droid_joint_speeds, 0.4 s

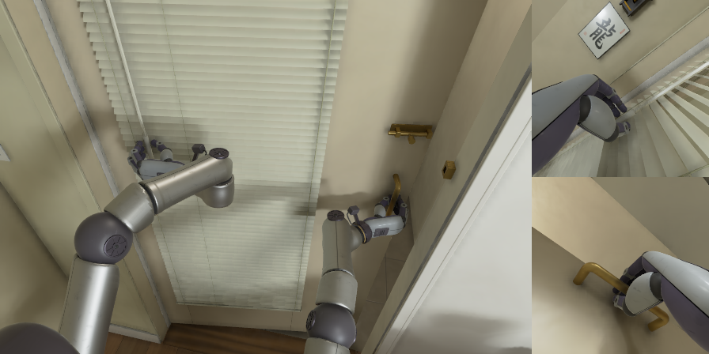R joints -12 74 32 61 -52 14, 868 -213 1002, 100 4 -1, 4 -100 1, 0, tips 15 42 135, 23 60 138, 6 55 137, -12 53 134. L joints -13 37 68 73 -105 11, 578 422 1193, 64 77 -1, 77 -64 0, 19, tips 16 -34 136, 24 -69 138, 6 -69 138, -13 -70 134. Camera 39 -173 1776, 66 31 -68, 43 -90 1

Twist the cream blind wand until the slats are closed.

[0.00, 0.00, 0.00, 0.00, 0.00, 0.00, 1.00, 0.010, 0.066, -0.028, -0.003, -0.040, -0.017, 0.000, -0.020, -0.012, 0.000, 0.000, 0.000, 0.00, 0.00, 0.00, 0.00, 0.02, 0.00, 0.90, -0.001, -0.007, 0.003, 0.000, 0.010, 0.000, 0.000, 0.016, 0.000, 0.002, 0.019, 0.000]
